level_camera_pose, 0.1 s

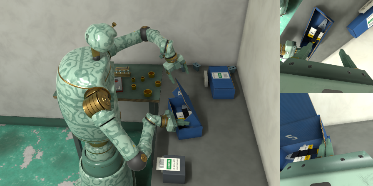R 203 1101 1130, 97 23 12, 13 0 -99, 2. L 181 922 1323, 37 93 -3, 83 -32 45, 90. Base. Camera 1222, -3 61 79, 100 5 0
R551775533597523512513500401002 L545730581537593497583468545090 B500500500

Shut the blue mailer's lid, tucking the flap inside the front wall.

R551775533597523512512500401003 L552733578532595500591470530090
